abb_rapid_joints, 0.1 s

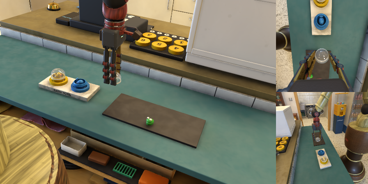R joints -2 19 34 90 -1 35 -93, 592 13 115, 1 -2 -100, 100 10 1, 53. Torso joints 243. Camera -111 -365 568, 78 31 -55, 42 -91 8
MoveAbsJ [-1.7,19.2,34.4,90.4,-1.5,35.3,-92.6], vmax, fine, tool0;
g_MoveTo 52.8;
Set_torso [243.1];

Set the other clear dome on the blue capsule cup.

MoveAbsJ [-6.9,19.3,34.4,90.3,-0.7,35.4,-88.1], vmax, fine, tool0;
g_MoveTo 51.7;
